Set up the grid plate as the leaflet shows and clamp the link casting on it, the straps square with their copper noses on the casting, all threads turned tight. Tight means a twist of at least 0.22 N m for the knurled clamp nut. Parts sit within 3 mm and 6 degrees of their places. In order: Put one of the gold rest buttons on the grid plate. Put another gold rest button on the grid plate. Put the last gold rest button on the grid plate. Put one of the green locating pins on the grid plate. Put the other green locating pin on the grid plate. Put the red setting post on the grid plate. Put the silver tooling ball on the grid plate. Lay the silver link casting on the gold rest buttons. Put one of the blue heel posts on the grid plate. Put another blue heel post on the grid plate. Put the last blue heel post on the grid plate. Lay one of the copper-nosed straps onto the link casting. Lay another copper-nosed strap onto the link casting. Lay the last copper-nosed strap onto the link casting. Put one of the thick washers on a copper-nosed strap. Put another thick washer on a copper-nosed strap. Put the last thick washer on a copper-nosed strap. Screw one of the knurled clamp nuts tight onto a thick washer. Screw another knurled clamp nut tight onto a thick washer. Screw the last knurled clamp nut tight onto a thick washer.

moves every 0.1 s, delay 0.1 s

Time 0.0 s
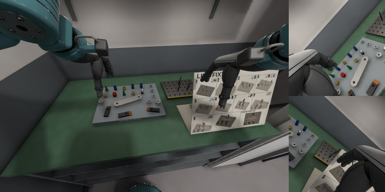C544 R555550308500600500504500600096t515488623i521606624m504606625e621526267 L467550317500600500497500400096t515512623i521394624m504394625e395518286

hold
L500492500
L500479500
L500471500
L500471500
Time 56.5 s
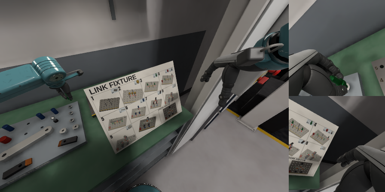C544 R555550308500600500504500600096t515488623i521606624m504606625e621526267 L402591344500600499582500443012t516467624i521438626m504441625e377546272

L547499527500519499500e521502525
L547499527500519499500e523501525
L547498527501519500500e524500524
L547498527501520500500e526500523
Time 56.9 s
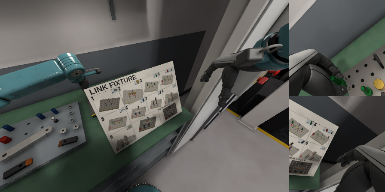C544 R555550308500600500504500600096t515488623i521606624m504606625e621526267 L422591355500600499563499423012t516467624i521438626m504441625e387547283

L547499527500520500500e527500522
L547500527500519499500t500490497i499508497e529500521
L547502527501519499500
L540511524501517500500
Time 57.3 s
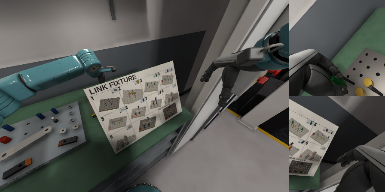C544 R555550308500600500504500600096t515488623i521606624m504606625e621526267 L442590367500600499539499408012t515467624i521438625m504441625e399547293

L530526517501512500500
L517534510501507500500
L506533504
L500524501
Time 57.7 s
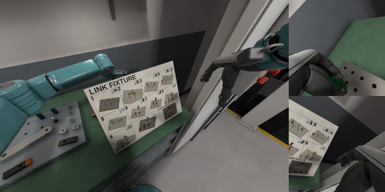C544 R555550308500600500504500600096t515488623i521606624m504606625e621526267 L455601375499600500520500402012t515467624i521439625m504441625e409553298

L500512500500500499500
L500504500
hold
hold
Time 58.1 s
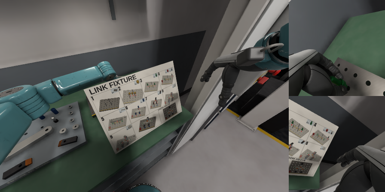C544 R555550308500600500504500600096t515488623i521606624m504606625e621526267 L456606375500600500520500402012t515467624i521439625m504441625e409555297

hold
L500502498502500500500
L500504497503500500500
L500506497
L499507499501500500500
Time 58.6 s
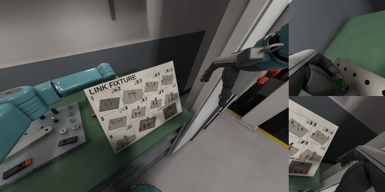C544 R555550308500600500504500600096t515488623i521606624m504606625e621526267 L456607374500600502520502402012t515467624i521439625m504441625e408556297

L499510500e499502499
L500511500e500502499
L500507500e501502500
L500503500e500501500
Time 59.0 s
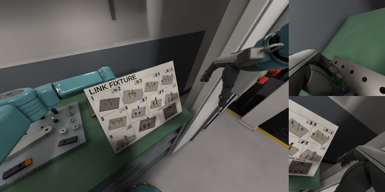C544 R555550308500600500504500600096t515488623i521606624m504606625e621526267 L455610374500600503520503402012t515467624i521439625m504441625e408557296

hold
hold
Lt500493498i500505498m501503499
Lt500497500i500502500m500501500
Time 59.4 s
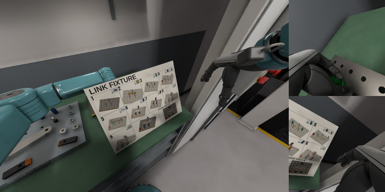C544 R555550308500600500504500600096t515488623i521606624m504606625e621526267 L456611374500600503520503402012t515467624i521439625m504441625e408557296

Lt500501500i500499500m500499500
Lt500501500i500499500m500499500
Lt500502500i500498500m500498500
Lt500503500i500498500m500498500
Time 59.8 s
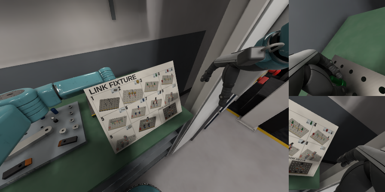C544 R555550308500600500504500600096t515488623i521606624m504606625e621526267 L455611374500600503520503402015t515468624i521437625m504439625e408557296

Lt500507500i500494500m500493500
Lt500513500i500491500m500490500
Lt500515500i500493500m500491500
Lt500514500
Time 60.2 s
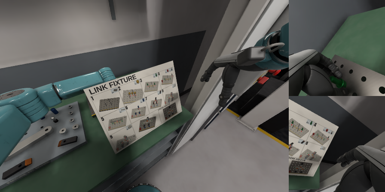C544 R555550308500600500504500600096t515488623i521606624m504606625e621526267 L455611374500600503520503402031t515475624i521428625m504430625e408557296

Lt500511500
hold
L500499499t500505501
L500488499t500503501
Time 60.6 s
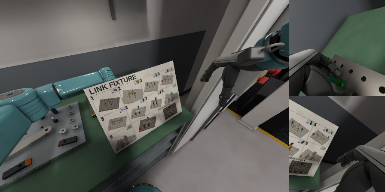C544 R555550308500600500504500600096t515488623i521606624m504606625e621526267 L455611374500600503520503402041t515483624i521428625m504428625e408557296

L500473500t500501501
L500458501t500495500
L498451499500501500500t500494500
L486457493500505500500e482478493
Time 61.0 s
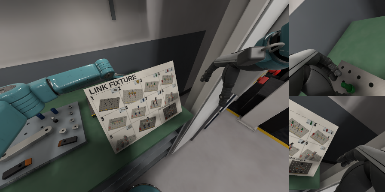C544 R555550308500600500504500600096t515488623i521606624m504606625e621526267 L455598374500600503520503402040t515483624i521427625m504428625e407553297

L471469487500510500500t500497500
L458483482499515500500
L452495479499518500500
L450503477499519500500
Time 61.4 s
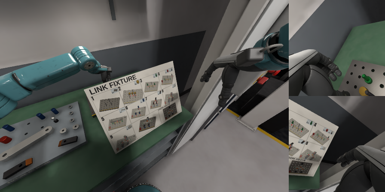C544 R555550308500600500504500600096t515488623i521606624m504606625e621526267 L442587368500600503503503400037t515479624i521427625m504428625e395547291

L450505477499519500500
L451506477499518500500
L451506476500518500500
L452507475499519500500
